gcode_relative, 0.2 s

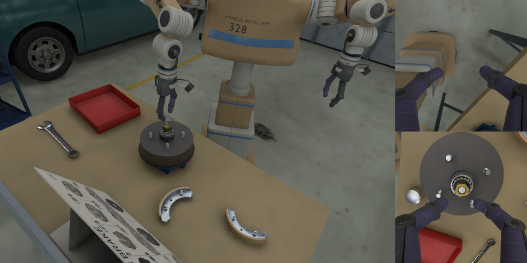R 488 -268 211, 0 0 -100, 97 -24 0, 34, tips 0 -26 146, 0 25 147. L 307 312 257, 0 0 -100, 100 9 0, 50, tips 0 34 145, 0 -33 146. Base. Camera 1176 -108 744, -76 -5 -65, -14 99 8

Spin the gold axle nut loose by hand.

T1 G91 G1 X1.6 Y1.4 Z-25.1 A-0.1 B0.1 C-12.5 S34.8
M100 (base) 0.1 -0.4 0.0
